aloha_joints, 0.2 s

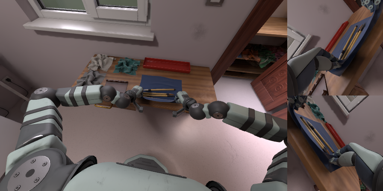R joints 81 53 81 124 31 51 -63, 505 -121 852, 28 10 -95, 92 26 30, 0, tips 13 37 105, 18 44 106, 4 42 106, -11 38 102. L joints 74 48 90 123 37 56 -62, 504 99 848, 29 -8 -95, -92 26 -30, 0, tips 13 -37 105, 19 -44 106, 4 -42 107, -10 -38 102. Torso joints 685. Base. Head 10 55. Camera 125 12 1407, 56 10 -82, 17 -98 0
[1.291, 0.840, 1.575, 2.151, 0.650, 0.972, -1.089, 0.00, 0.013, -0.037, 0.105, 0.019, -0.044, 0.106, 0.004, -0.042, 0.107, -0.010, -0.038, 0.102, 1.420, 0.916, 1.422, 2.169, 0.546, 0.889, -1.102, 0.00, 0.013, 0.037, 0.105, 0.018, 0.044, 0.106, 0.004, 0.042, 0.106, -0.011, 0.038, 0.102, 0.685, 0.000, 0.000, 0.000, 0.175, 0.961]

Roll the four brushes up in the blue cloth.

[1.316, 0.799, 1.610, 2.116, 0.818, 0.934, -0.948, 0.00, 0.016, -0.067, 0.089, 0.015, -0.023, 0.096, 0.004, -0.029, 0.100, -0.010, -0.038, 0.102, 1.446, 0.881, 1.440, 2.133, 0.667, 0.845, -0.997, 0.00, 0.014, 0.051, 0.100, 0.017, 0.033, 0.102, 0.004, 0.038, 0.103, -0.011, 0.038, 0.102, 0.685, 0.000, 0.000, 0.000, 0.175, 0.961]
